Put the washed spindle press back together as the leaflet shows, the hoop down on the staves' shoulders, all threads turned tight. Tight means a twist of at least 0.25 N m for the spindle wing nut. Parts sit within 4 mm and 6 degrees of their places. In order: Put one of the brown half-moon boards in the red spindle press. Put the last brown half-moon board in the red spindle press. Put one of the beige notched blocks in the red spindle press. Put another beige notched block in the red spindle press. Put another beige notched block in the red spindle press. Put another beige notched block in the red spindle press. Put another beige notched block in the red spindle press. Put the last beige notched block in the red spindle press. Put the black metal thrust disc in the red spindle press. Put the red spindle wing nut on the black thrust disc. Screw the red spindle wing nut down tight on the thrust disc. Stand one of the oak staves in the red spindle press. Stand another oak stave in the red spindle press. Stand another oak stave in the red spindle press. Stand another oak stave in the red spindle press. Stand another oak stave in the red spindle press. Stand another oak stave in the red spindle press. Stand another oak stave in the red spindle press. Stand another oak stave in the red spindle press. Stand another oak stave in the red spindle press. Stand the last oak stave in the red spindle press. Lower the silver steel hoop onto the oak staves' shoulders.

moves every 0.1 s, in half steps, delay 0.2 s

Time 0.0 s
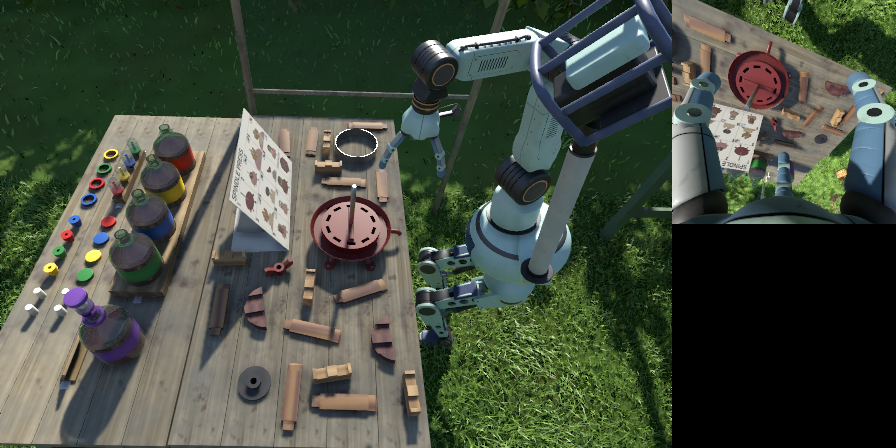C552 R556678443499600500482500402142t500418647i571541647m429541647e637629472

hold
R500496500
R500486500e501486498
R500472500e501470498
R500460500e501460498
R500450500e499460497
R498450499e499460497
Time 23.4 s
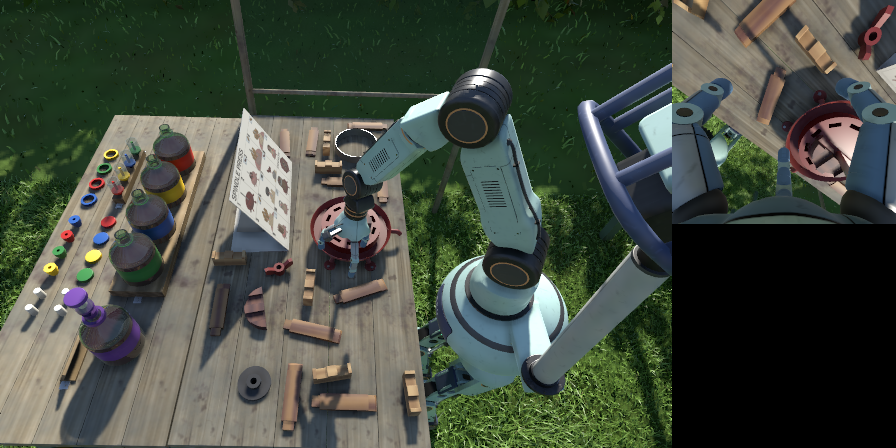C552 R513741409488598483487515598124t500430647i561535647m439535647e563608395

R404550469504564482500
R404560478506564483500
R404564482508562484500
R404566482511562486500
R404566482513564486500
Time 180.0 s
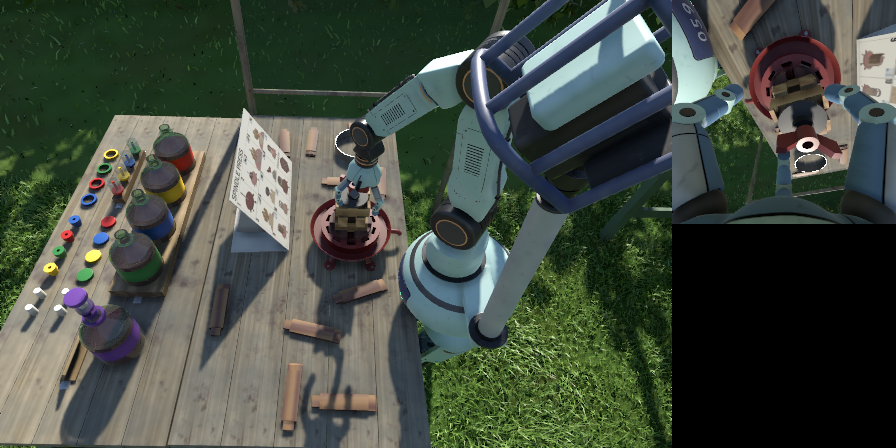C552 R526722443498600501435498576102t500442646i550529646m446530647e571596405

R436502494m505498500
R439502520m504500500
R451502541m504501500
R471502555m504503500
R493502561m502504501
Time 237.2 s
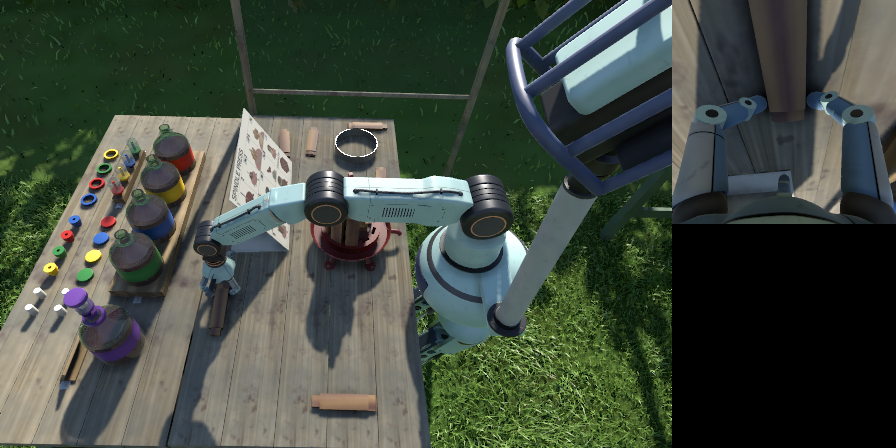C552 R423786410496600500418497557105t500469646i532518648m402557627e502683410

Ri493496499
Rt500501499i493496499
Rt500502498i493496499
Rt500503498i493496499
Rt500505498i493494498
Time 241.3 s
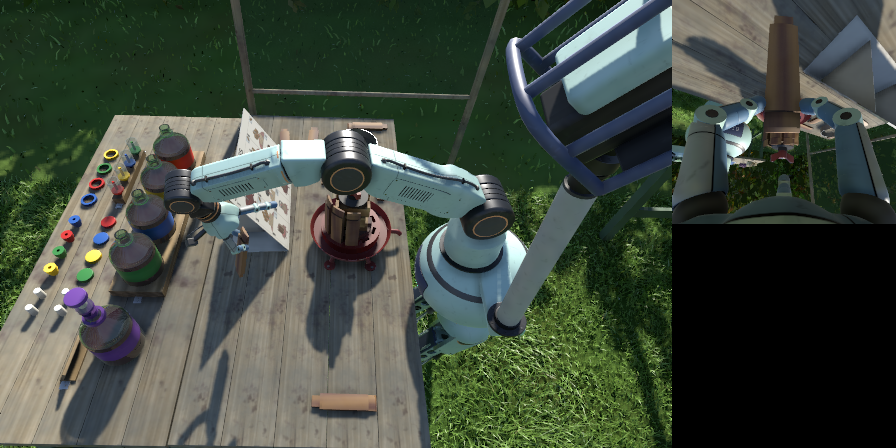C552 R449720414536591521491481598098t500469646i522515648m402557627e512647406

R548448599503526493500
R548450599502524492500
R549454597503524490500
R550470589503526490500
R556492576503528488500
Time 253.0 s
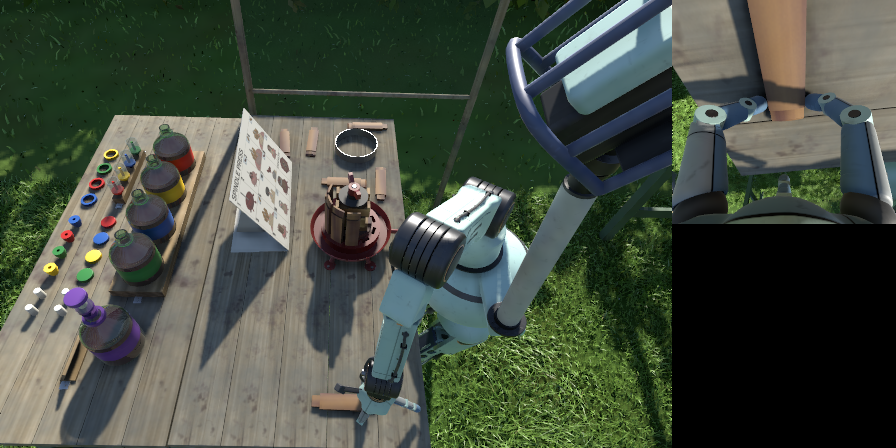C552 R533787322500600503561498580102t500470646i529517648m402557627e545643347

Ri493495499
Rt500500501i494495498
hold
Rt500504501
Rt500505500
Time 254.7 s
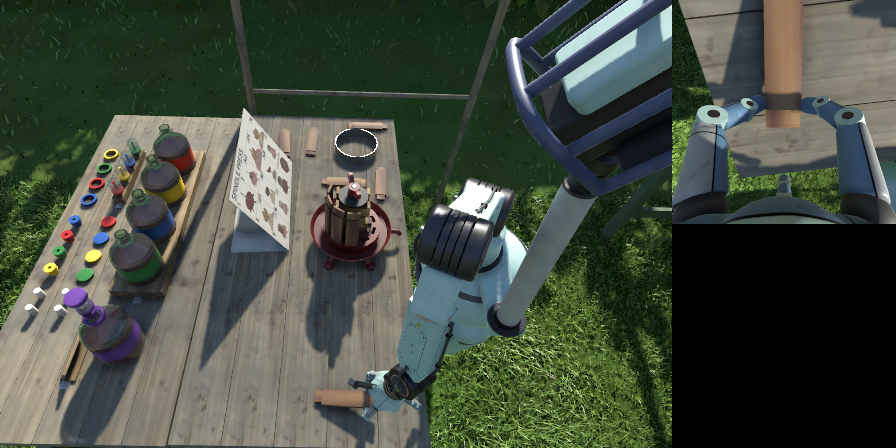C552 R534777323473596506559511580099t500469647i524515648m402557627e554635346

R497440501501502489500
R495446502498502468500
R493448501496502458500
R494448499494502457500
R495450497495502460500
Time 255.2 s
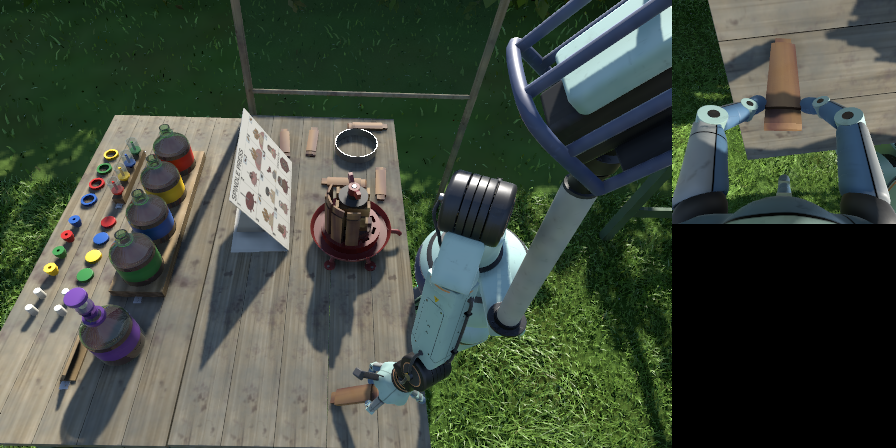C552 R533760323476597506559510580099t500469647i524515647m402557627e561623354

R497460496496500471500
R499474497496500485500
R499486497
R498494499501500498500
hold
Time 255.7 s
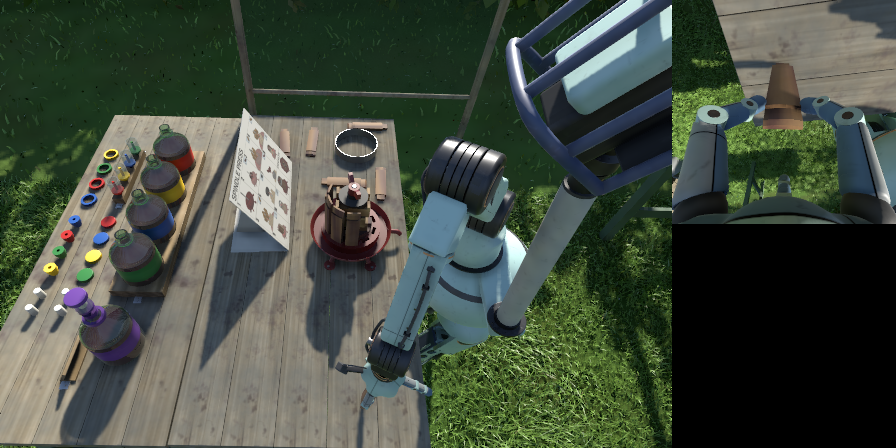C552 R533750323501600502560498580099t500469647i524515647m402557627e557617365

hold
R497494512500510500500
R493482523500524500500
R486468542502544501500
R482456560502562501500
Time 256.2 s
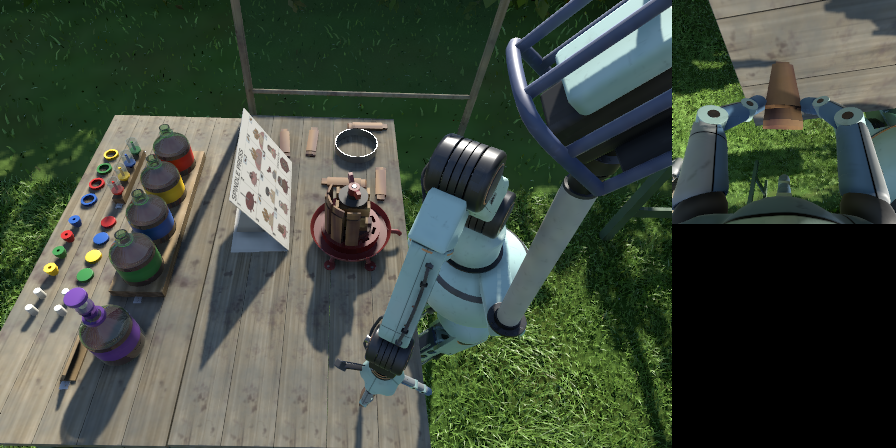C552 R533748324502600503565497576099t500469647i524515647m402557627e557616367

R476444577502576501500
R472436586503588499500
R469434592504594497500
R469436592505592498500
R472434591505592498500
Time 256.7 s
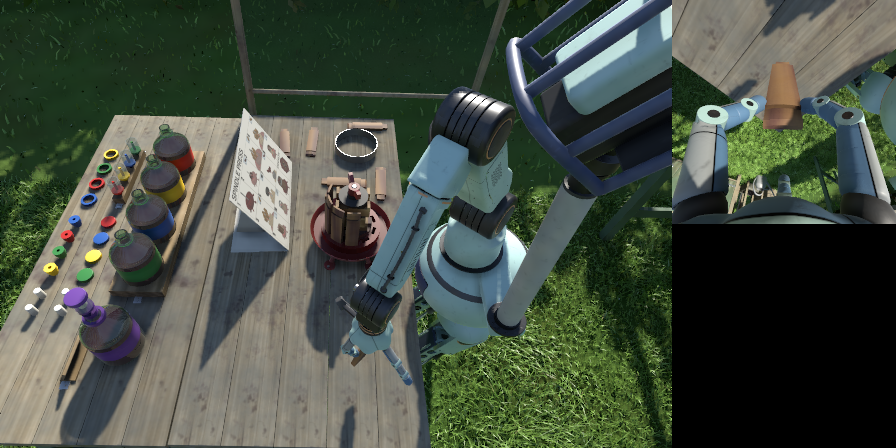C552 R527734343504600501598496518099t500469647i524515647m402557627e560607383

R472434591503592499500
R471434593503592499500
R469434592504594497500
R469434592504594495500
R470434590504592497500
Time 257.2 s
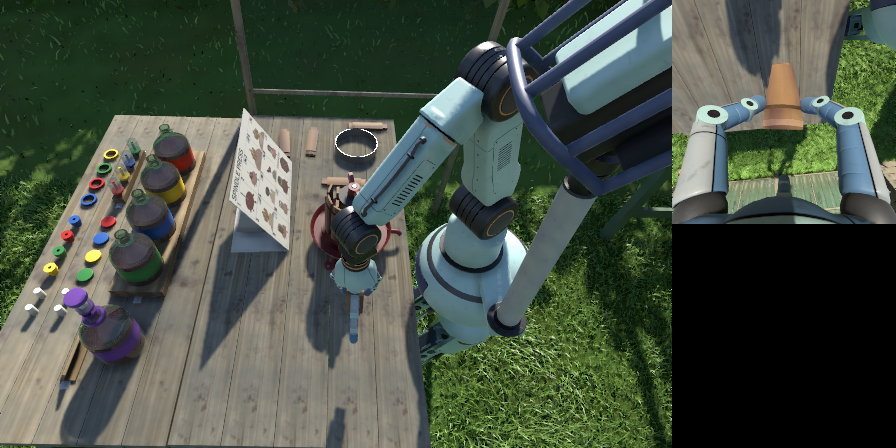C552 R519716369506600498576494436099t500469647i524515647m402557627e571599402

R469434592502592496500
R469432592502592496500
R469434592502592496500
R469434592501594498500
R468434593501594498500
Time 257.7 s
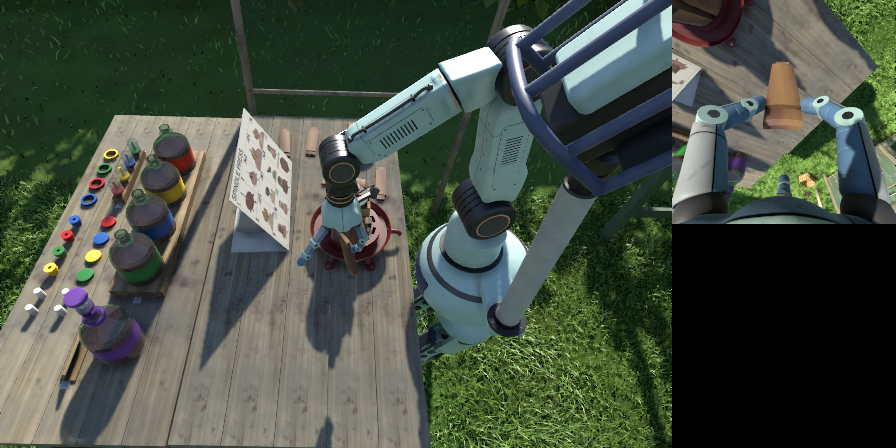C552 R511698393506600493499493400099t500469647i524515647m402557627e583596410

R472438591501592498500
R476446595501592498500
R484458597500592500500
R495474598502592501500
R505488600504592502500
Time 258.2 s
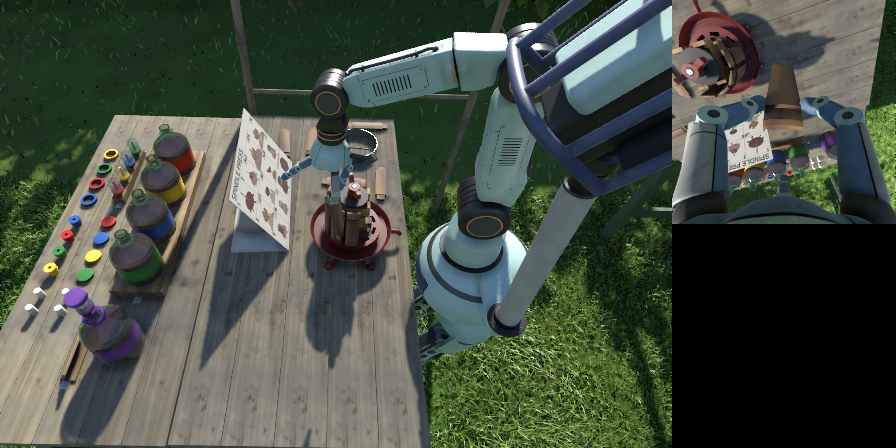C552 R504682419499599489422492439099t500469647i524515647m402557627e586596411

R510502603504592502500
R515510598504586500500
R510508562504554500500
hold
R499500502
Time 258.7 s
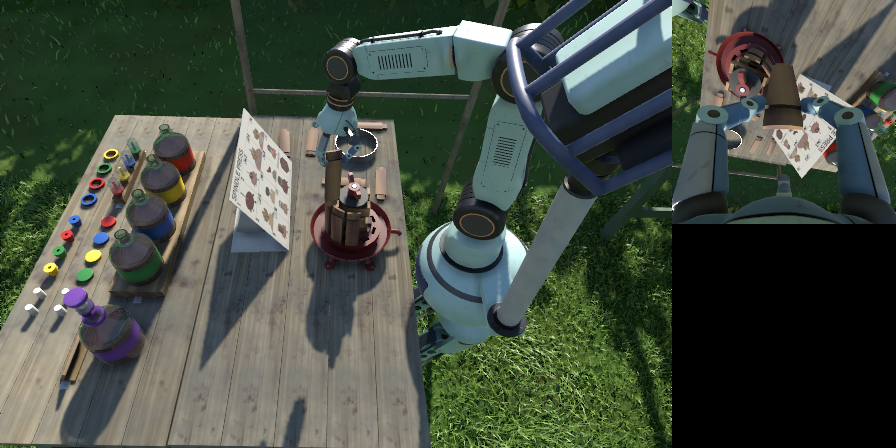C552 R506680446490599495402491516099t500469647i524515647m402557627e586596411

hold
R501502507502506501500
R507506546503540499500
R514510585503574499500
R517512604504590500500
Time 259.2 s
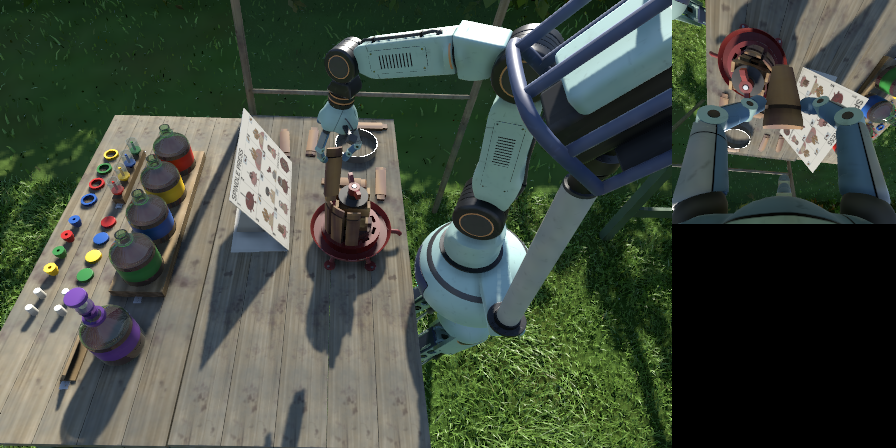C552 R506681448490599497404490524099t500469647i524515647m402557627e586596411

R517512608505594498500
R515512603505594498500
R513518593506592496500
R509532573505592494500
R503546553507594490500
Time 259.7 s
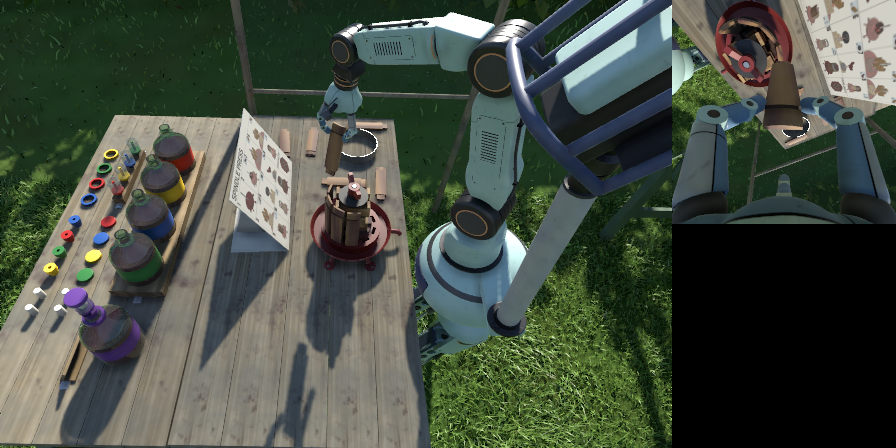C552 R510684476493599508455490589099t500469647i524515647m402557627e579597416

R495560529506592487500
R489572508503594486500
R487578498499592484500
R489584495496594485500
R489584495493594488500
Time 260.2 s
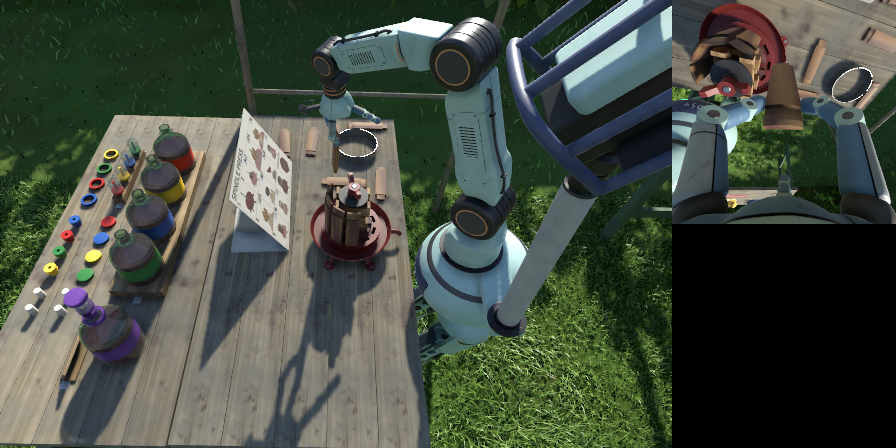C552 R510699486513599508538488591099t500469647i524515647m402557627e565602428

R490582493492590489500
R494578490491582491500
R500572487490570493500
R506558483493550497500
R510546480496532498500
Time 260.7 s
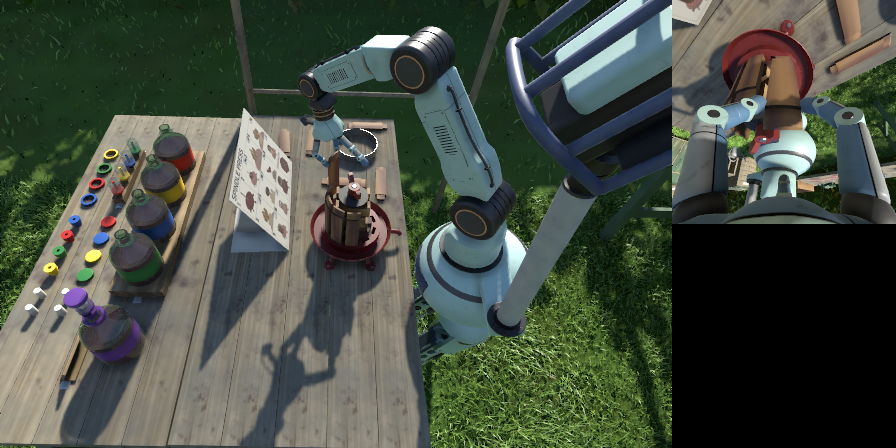C552 R508722483522596484592485535099t500469647i524515647m402557627e549614442

R509530482498516499500
R507516486
R503506493
hold
hold
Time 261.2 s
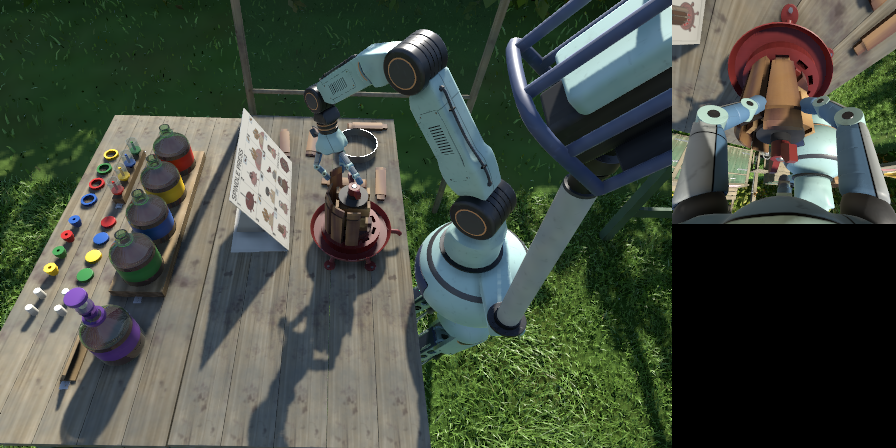C552 R510731479519595477597484516099t500469647i524515647m402557627e547618446

hold
hold
hold
hold
R500504500499500502500
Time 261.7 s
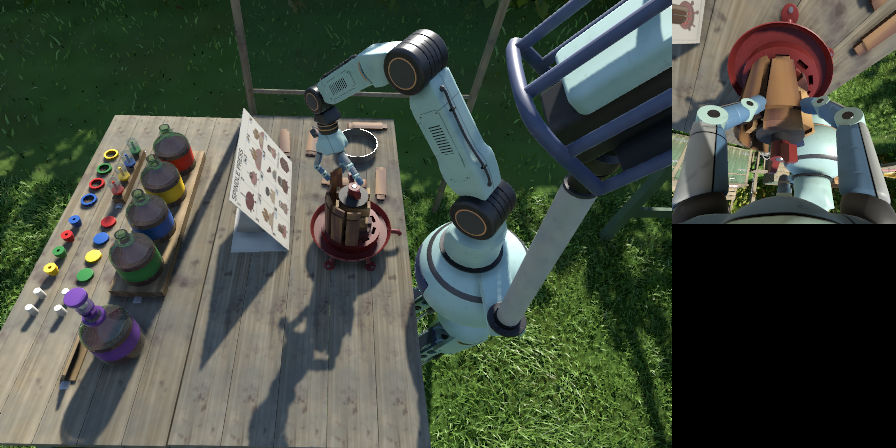C552 R510731479519595477597484516099t500469647i524515647m402557627e547617446

R501508498
R501508498
R500506500
R500506500
R500508500498500499500
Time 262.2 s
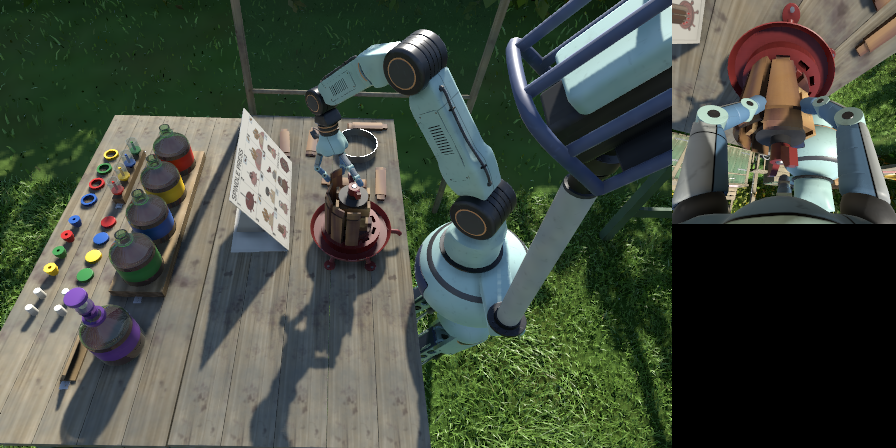C552 R510733478518595477598485516099t500469647i524515647m402557627e547618446

R504510495496500498500
R506510492493500497500
R507512490492500494500
R504514491494500495500
R503514493
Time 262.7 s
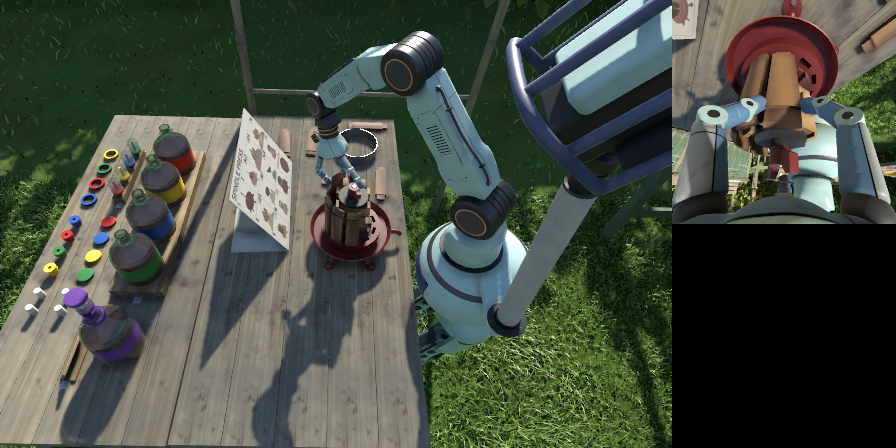C552 R511735477520594473597484517099t500469647i524515647m402557627e546619448

R502512496498500499500
hold
hold
hold
Rt500499498i507504500
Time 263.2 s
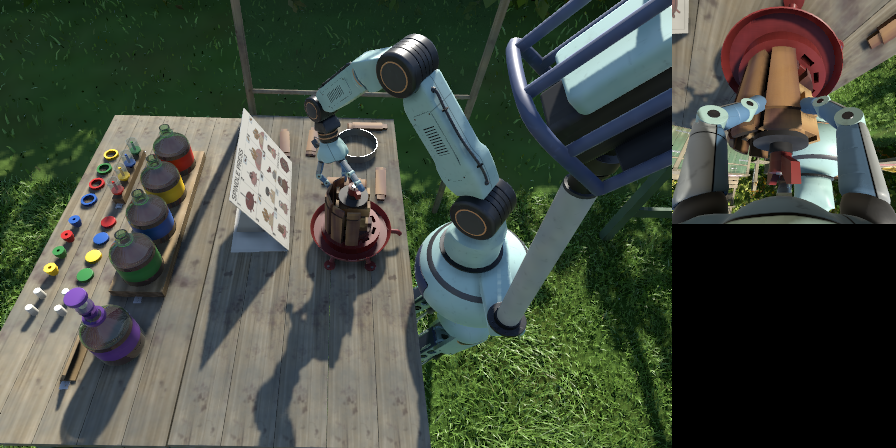C552 R512738476522593471597482517099t500469647i524515647m402557627e544622449

Rt500498498i506504500
Rt500497498i506504500
Rt500499500i507504500
Ri507504500
Rt500501501i504502500
Rt500501501
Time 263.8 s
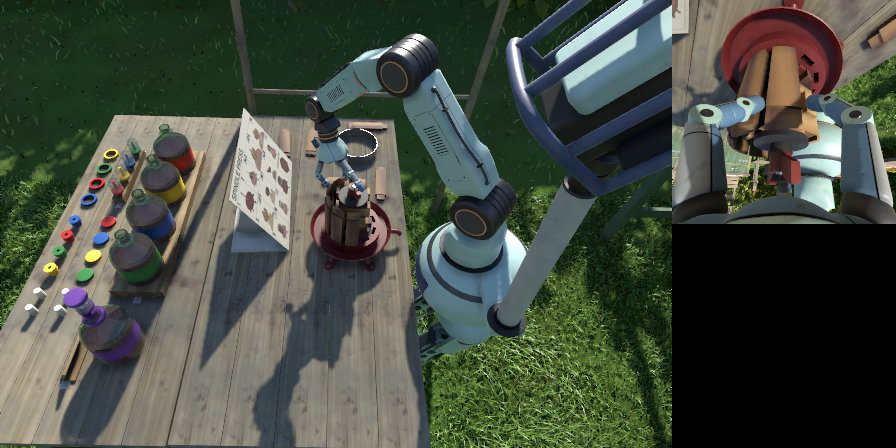C552 R512738476522593471597482517106t500467645i531520648m402557627e544622449

hold
Rt500501500
hold
Rt500501500
hold
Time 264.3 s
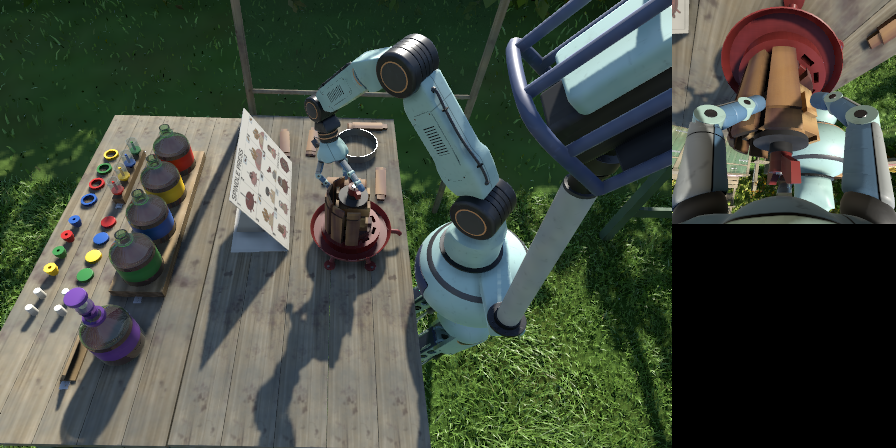C552 R512738476522593471597482517108t500468646i535522648m402557627e544622449

hold
R497498505
R494492513
R490482522498500499500
R490474531492500498500
R498472546480500499500i501500500
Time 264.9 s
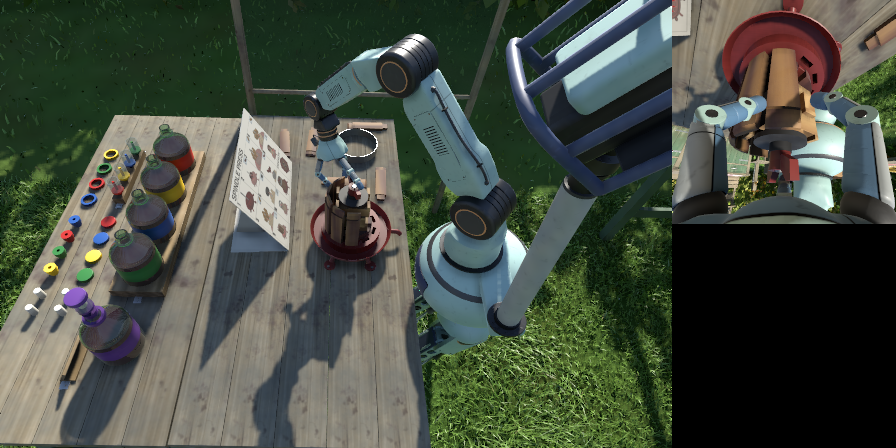C552 R511737478523593471597482517108t500469646i535522648m402557627e544622450

R507476559470500501500i502500500
R521498568464496505500i502500499
R532524567466490510500
R542552560481482517500
R544572550495476524500
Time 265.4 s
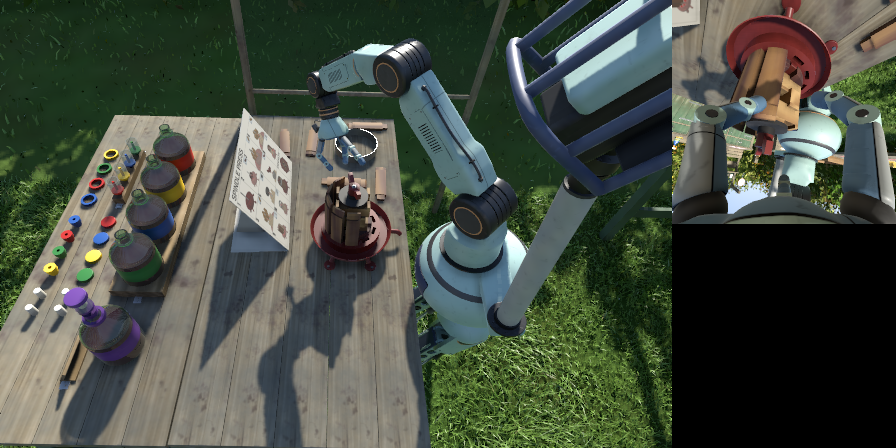C552 R513732492522584450597489523108t500469646i536522647m402557627e544631462

R545584544504470529500
R543590543509468531500
R542590542514468531500
R542592542518466531500
R541590544527466526500
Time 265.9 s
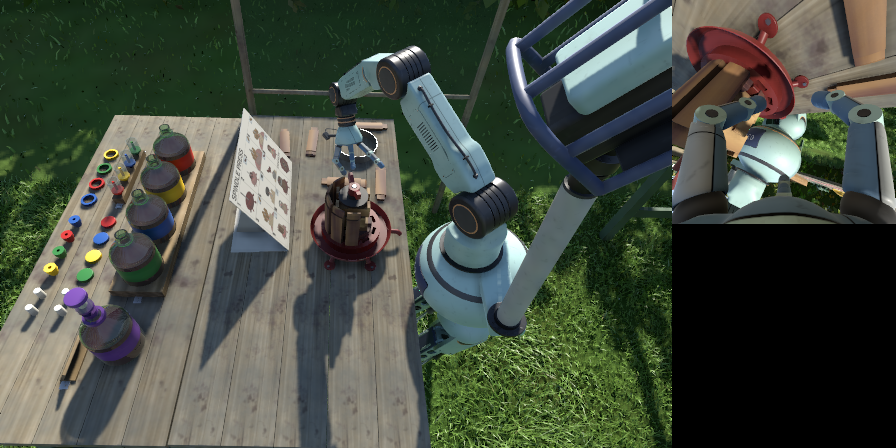C552 R525753505514587453587512547109t500469646i537522647m402557627e547642476

R538582545538468523500
R533570543547470518500
R524556538548476515500
R516538528539484510500
R511524519530490506500
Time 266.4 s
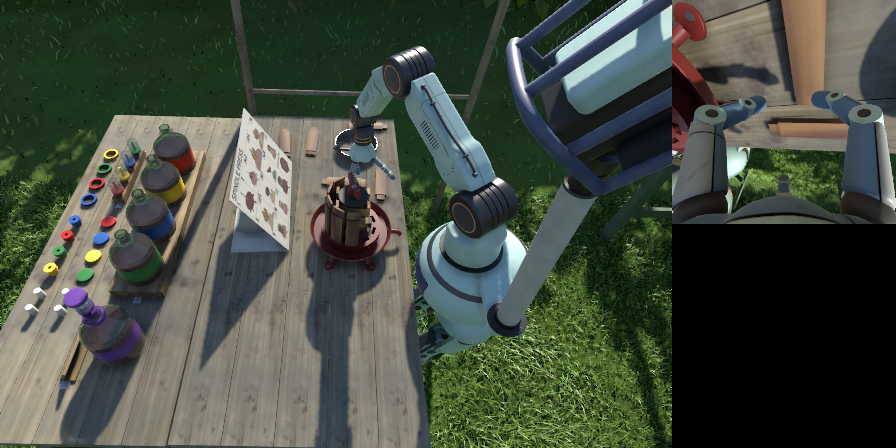C552 R534776518503599485566509575109t500469646i537522647m402557627e551645480

R505510509517496502500
hold
hold
hold
hold
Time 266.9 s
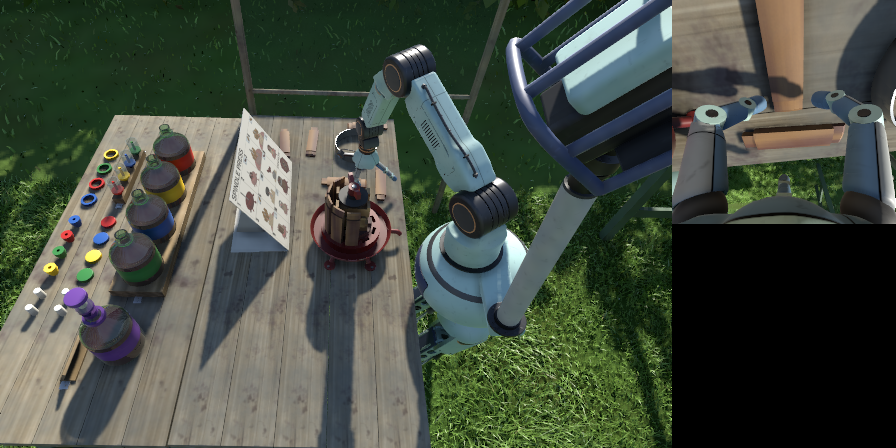C552 R536781522500600504561497579109t500469646i537522647m402557627e551643479

R499506502
R499514502
R499520502
R499524502
R500522500
R500514500
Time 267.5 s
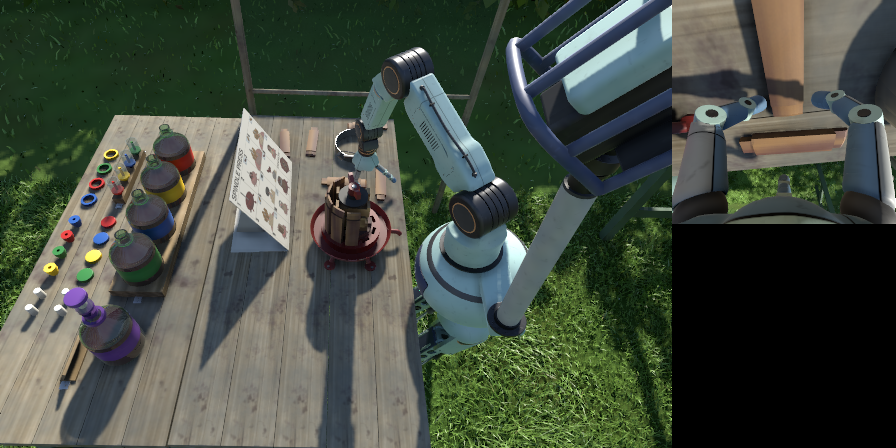C552 R536784523500600504561497579109t500469646i537522647m402557627e551645480

R500506500502500501500
R500502500
Rt500501499
Rt500503498
hold
Rt500500499
Rt500498501
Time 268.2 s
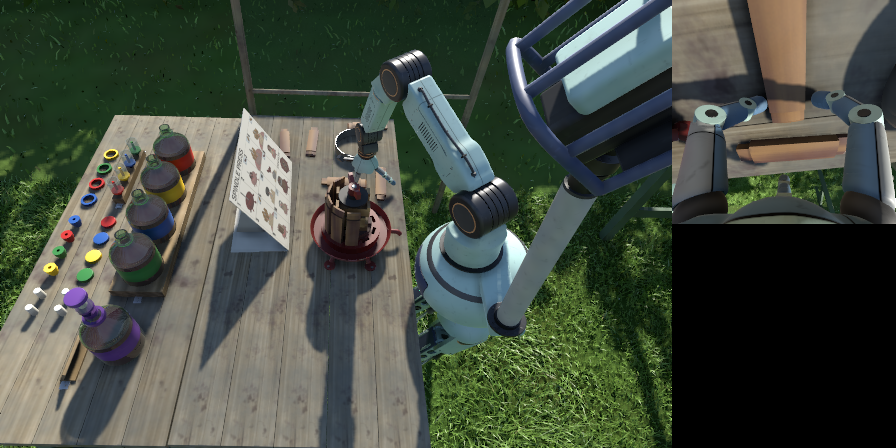C552 R536787523500600504561497579107t500471645i537522647m402557627e550648481

hold
Ri493495500
Rt500499501i495496501
Ri495496501
Ri494497500
Rt500502499i493496500
Rt500503498i493496500
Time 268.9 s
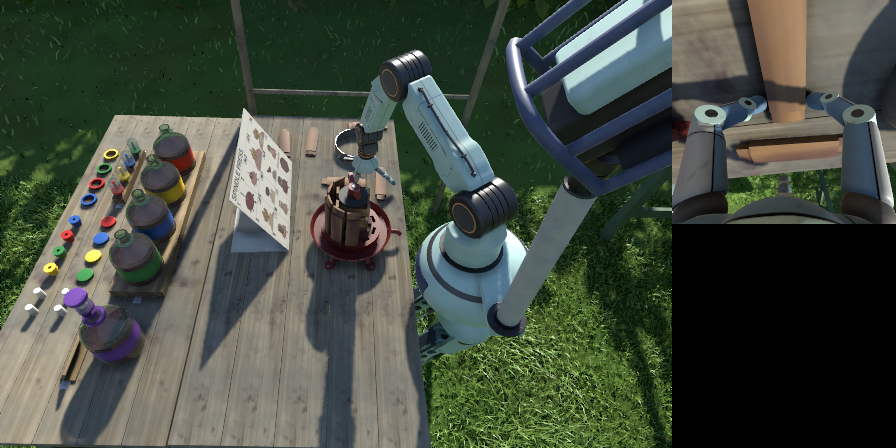C552 R536787523500600504561497579105t500469646i532518647m402557627e550648481

Ri493496500
Ri492495499
hold
Rt500503500
Ri495496498
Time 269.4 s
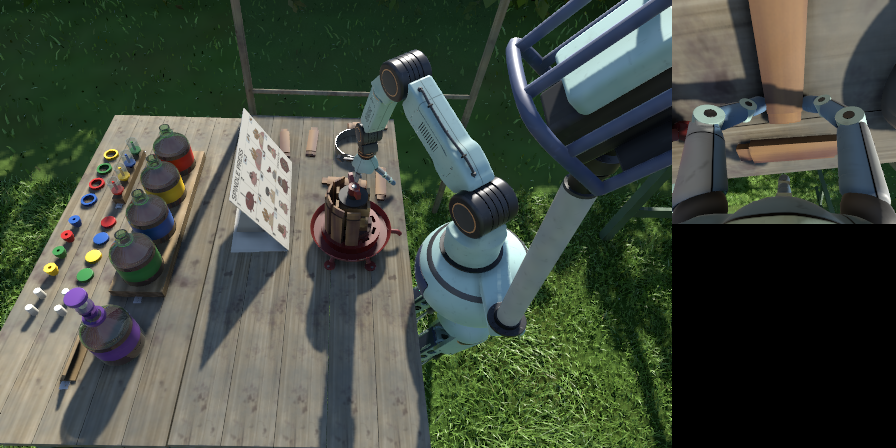C552 R536787523500600504561497579099t500470645i525516648m402557627e550648481

Rt500504501
Rt500505500
hold
hold
hold
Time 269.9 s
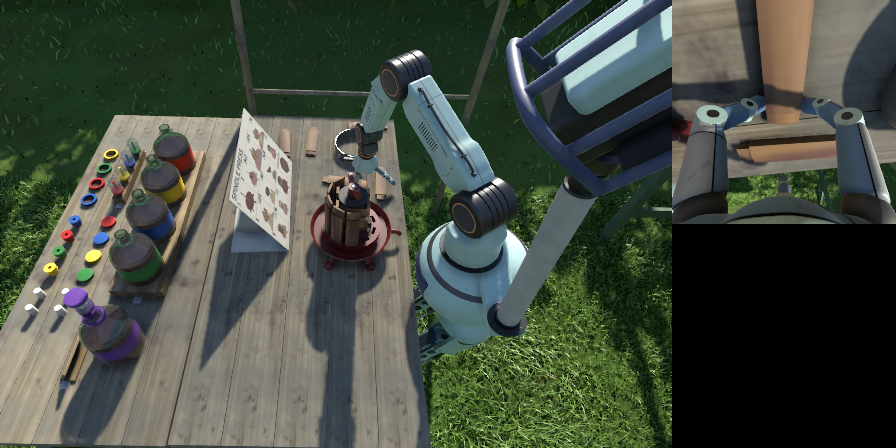C552 R536787523500600504561497579099t500470647i523516648m402557627e550648481

R500494500501500503500
R502484501501500507500
R502466501502500514500
R502452501503498521500
R504440500503498526500
R504432500502500523500
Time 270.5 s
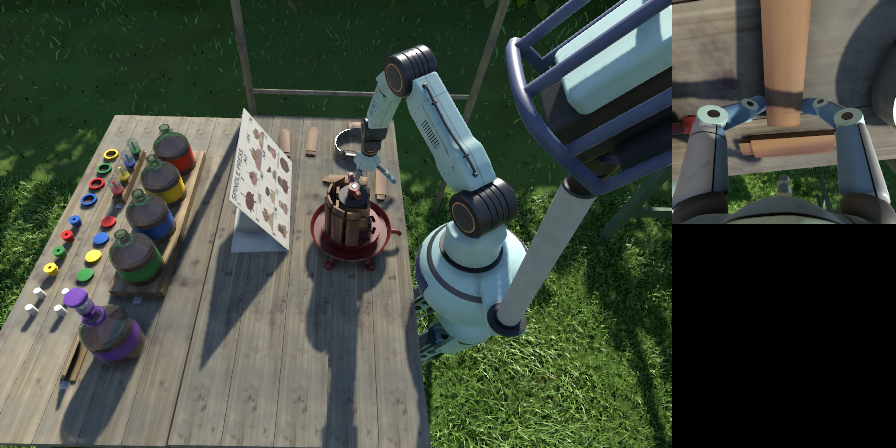C552 R536781523492600505561501579098t500470647i523516648m402557627e553644481

R500430500499500506500
R494432499497500488500
R491442500495500469500
R492448503494500457500
R494450504495502455500
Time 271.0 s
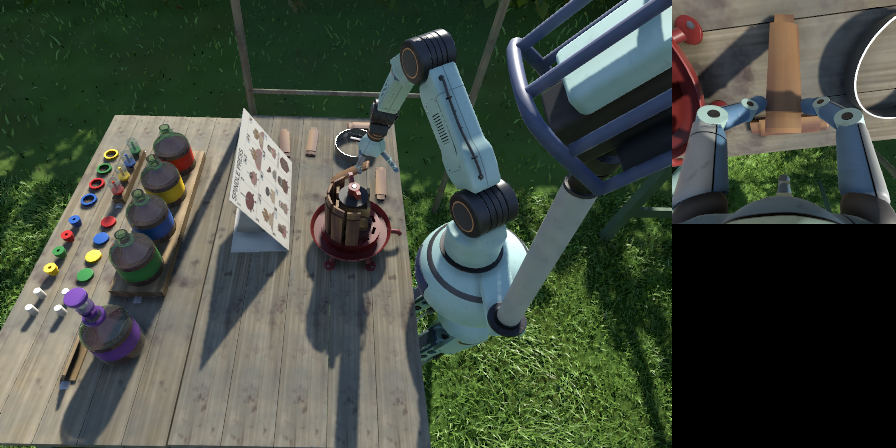C552 R536763522487599505560504580098t500470647i523516648m402557627e559630474

R496448505496502458500
R496454503497502465500
R497466501497500479500
R500482500498500490500
R500492500
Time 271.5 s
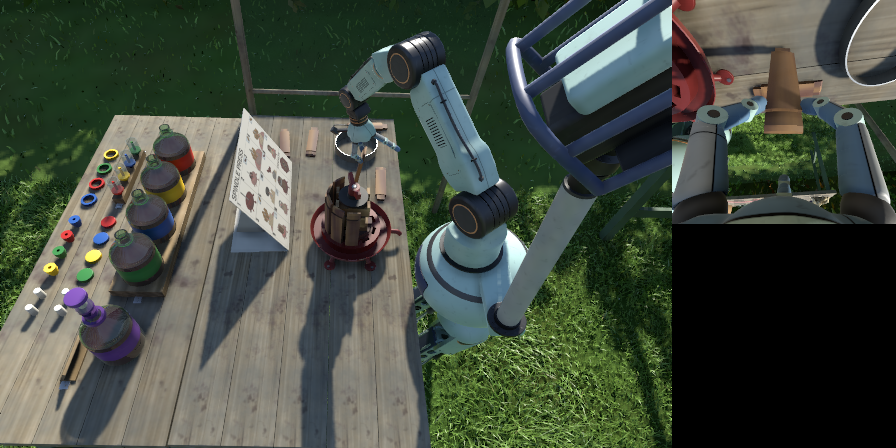C552 R535750523523597501560485579098t500470647i523516648m402557627e552629467

hold
hold
R497494492501510498500
R494484481501524494500
R489470468499542488500
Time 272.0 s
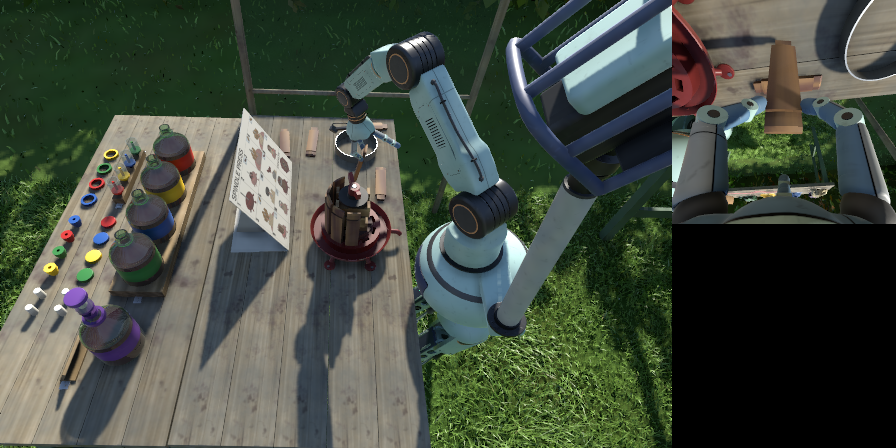C552 R536748523525597500560484578098t500470647i523516648m402557627e551629467

R484456455498560486500
R479444439494574486500
R476438426488586483500
R475442423482590487500
R472450424479590492500
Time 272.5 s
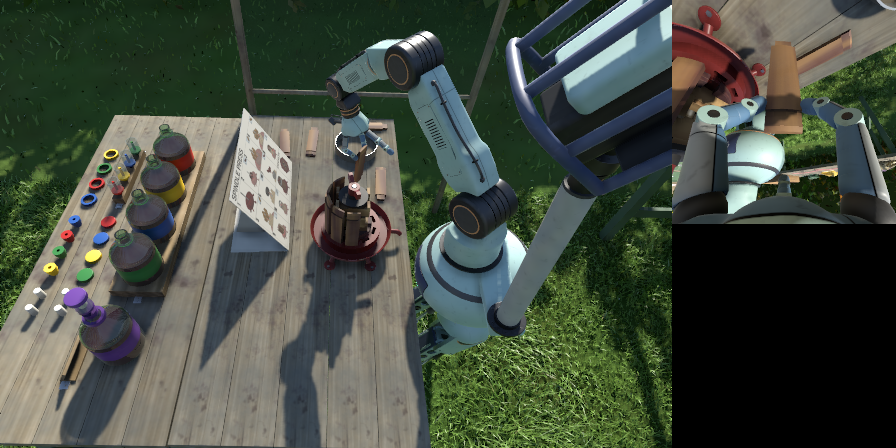C552 R531737509531593482590477538098t500470647i523516648m402557627e550627463

R475468428479582497500
R479488432482570500500
R483506443488552503500
R488516456491534505500
R494518471494518504500
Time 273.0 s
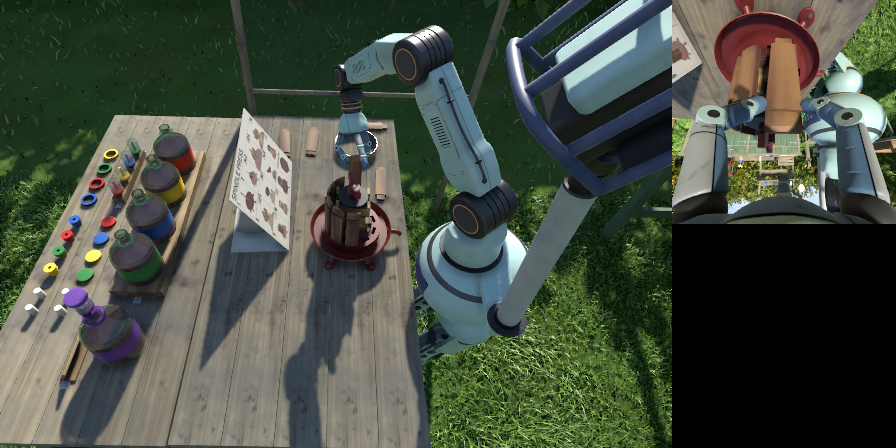C552 R524728489510586450592473472098t500470647i523516648m402557627e553623461

R497514483
R500508491
hold
hold
hold
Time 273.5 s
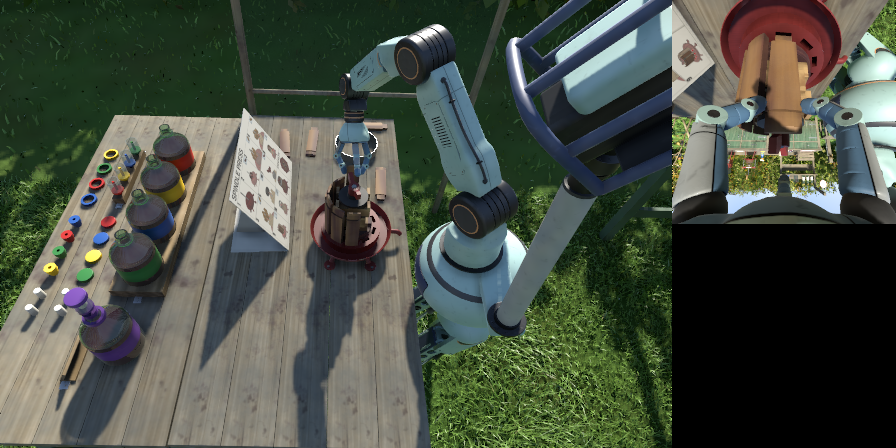C552 R523731483502584446589474462098t500470647i523516648m402557627e554621460

hold
hold
hold
R499504502
R499508502
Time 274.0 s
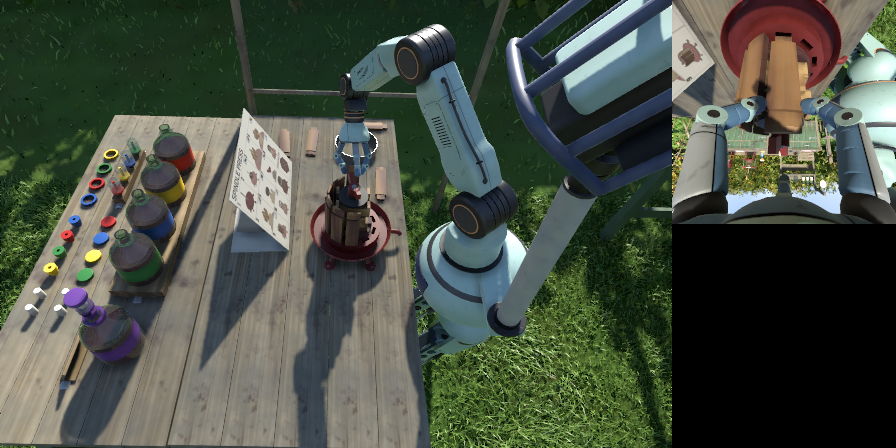C552 R523731483502584446589474462098t500470647i523516648m402557627e554621460

R499508502
R499506502
R500508500
R501510498
R501510494
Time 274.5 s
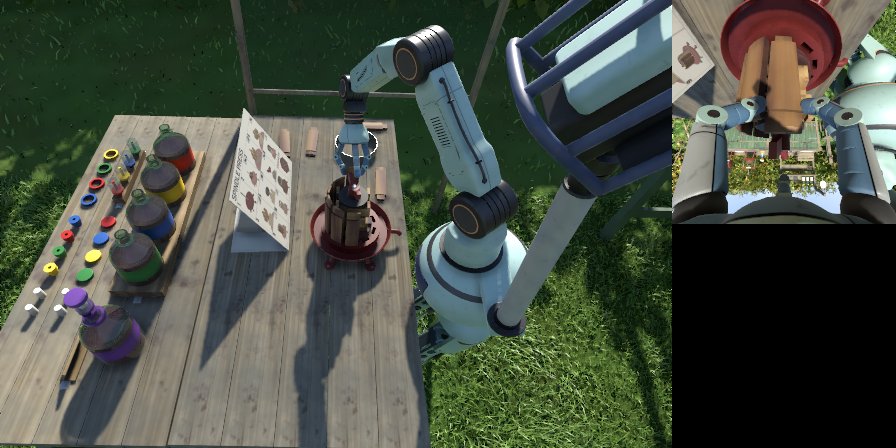C552 R523733483502584446589474462098t500470647i523516648m402557627e554622461

R499510488
R499512484
R500516487
R500514491
R500512496
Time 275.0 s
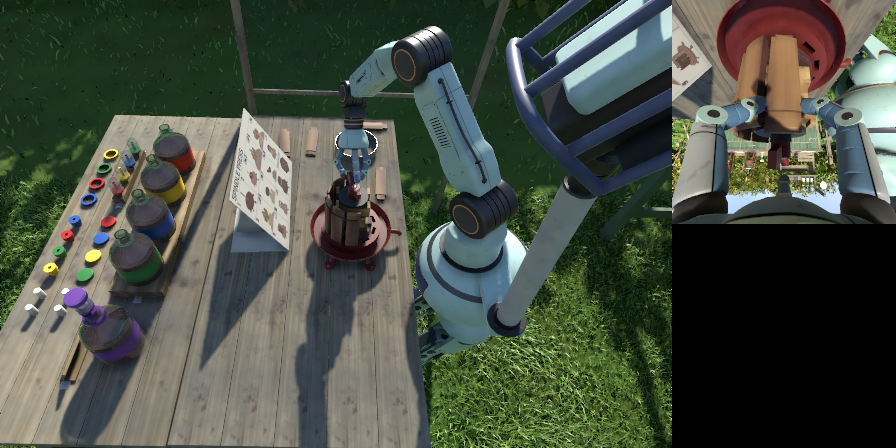C552 R523737481502584446589474462098t500470647i523516648m402557627e553623461

hold
R500502500
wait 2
Rt500498500i507504501
Rt500497499i507504500
Rt500497498
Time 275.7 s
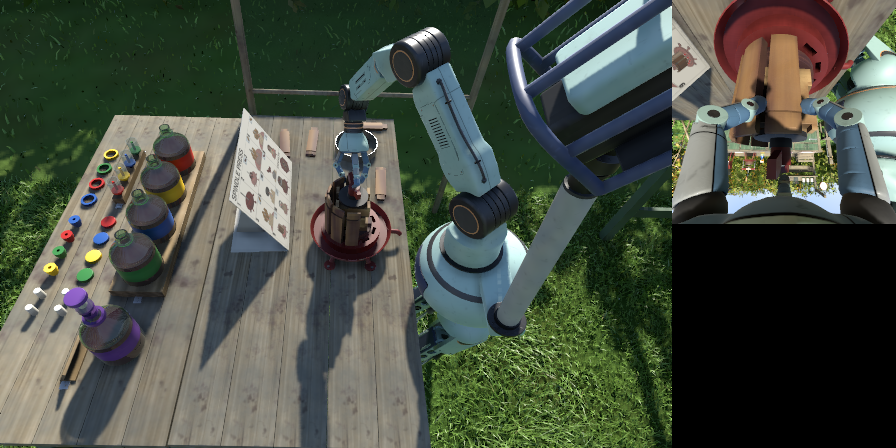C552 R523739480502584446589474462098t500470647i523516648m402557627e552624461

Rt500498499i507504500
Rt500500501i506504500
Rt500501501i504502500
Ri502501500
hold
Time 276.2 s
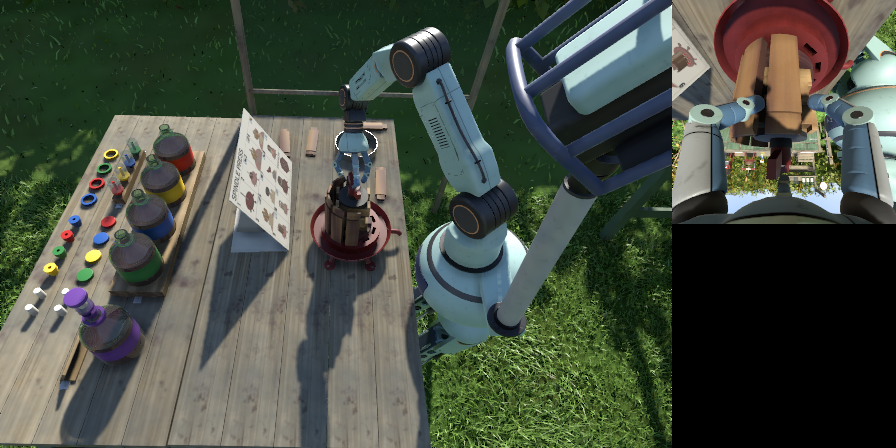C552 R523739480502584446589474462108t500467646i533522648m402557627e552624461

Rt500501500
hold
Rt500501500
hold
hold
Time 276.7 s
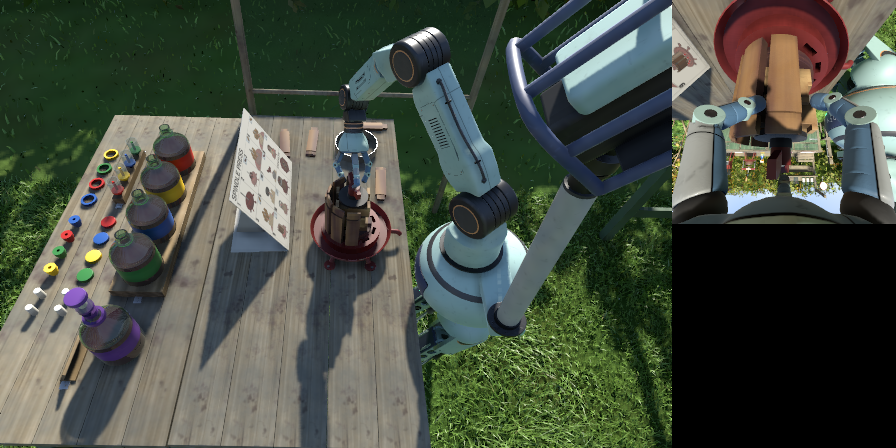C552 R523739480502584446589474462108t500468646i534523648m402557627e552624461

R499496506
R500490513
R504484524502498501500
R507480532503494504500i502499499
R514484540506480512500
R522496546507466521500i502499499
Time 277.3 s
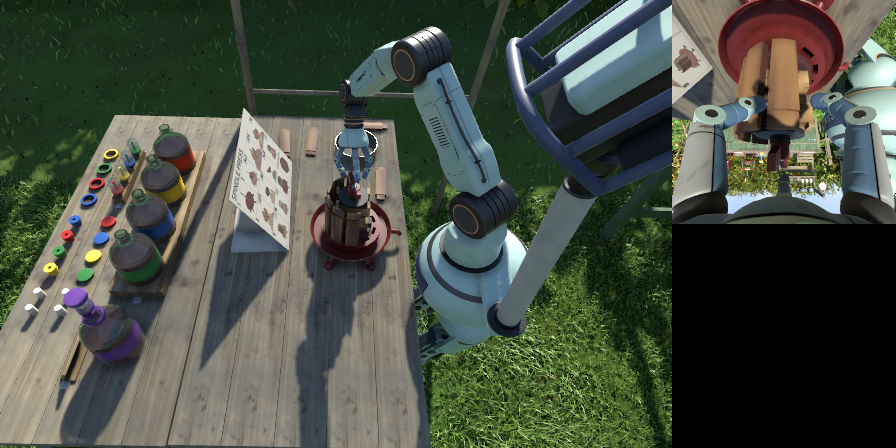C552 R523736484502585447589475463108t500469646i534523648m402557627e553624462

R529514550510448529500
R536530553514434536500i501500500
R540540555516422536500i501500500
R540546555516420536500
R540550555517416537500
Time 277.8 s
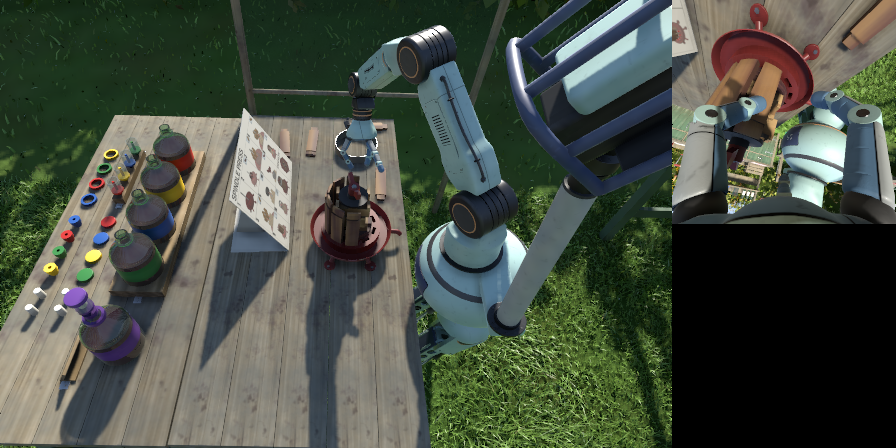C552 R531739497502590456600501506108t500469646i536522647m402557627e556625466

R541552553517414535500
R541552553516414530500
R539554552517414528500
R537554551518412527500
R536554551518412522500
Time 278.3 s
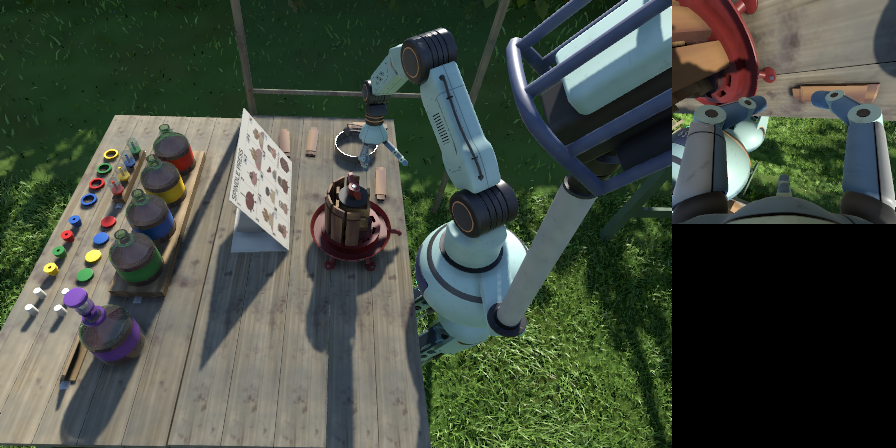C552 R542753513501596472560521577109t500469646i537522647m402557627e560630473

R531556551517410519500
R528556552518410518500
R525556550517412515500
R524556547518412513500
R521550544518422509500
